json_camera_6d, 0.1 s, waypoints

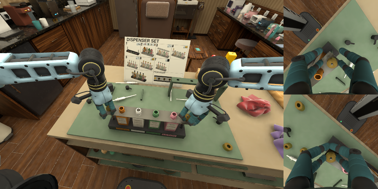R 199 101 439, 5 72 69, -87 37 -33, 0, tips 19 -8 127, 19 4 125, -19 18 131, -19 -18 131. L -157 66 468, -7 70 71, -60 -60 53, 39, tips 19 28 131, 19 -27 131, -19 -28 131, -19 28 131. Base. Camera 545, 0 -67 -74
{"right": {"position": [0.199, 0.101, 0.439], "rotation": [0.496, 0.582, -0.645, -0.867, 0.372, -0.331], "gripper": 0.000, "thumb": [0.019, -0.008, 0.127], "index": [0.019, 0.004, 0.125], "middle": [-0.019, 0.018, 0.131], "ring": [-0.019, -0.018, 0.131]}, "left": {"position": [-0.157, 0.066, 0.468], "rotation": [-0.796, 0.393, -0.461, -0.602, -0.597, 0.530], "gripper": 0.039, "thumb": [0.019, 0.028, 0.131], "index": [0.019, -0.027, 0.131], "middle": [-0.019, -0.028, 0.131], "ring": [-0.019, 0.028, 0.131]}, "base": [0.000, 0.000, 0.000]}

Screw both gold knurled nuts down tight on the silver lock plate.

{"right": {"position": [0.199, 0.101, 0.439], "rotation": [0.495, 0.582, -0.645, -0.867, 0.372, -0.331], "gripper": 0.000, "thumb": [0.019, -0.001, 0.123], "index": [0.019, -0.006, 0.120], "middle": [-0.019, -0.008, 0.118], "ring": [-0.019, 0.007, 0.119]}, "left": {"position": [-0.150, 0.069, 0.464], "rotation": [-0.413, 0.621, -0.666, -0.910, -0.311, 0.274], "gripper": 0.039, "thumb": [0.019, 0.027, 0.130], "index": [0.019, -0.028, 0.131], "middle": [-0.019, -0.028, 0.131], "ring": [-0.019, 0.027, 0.131]}, "base": [0.001, 0.001, 0.000]}
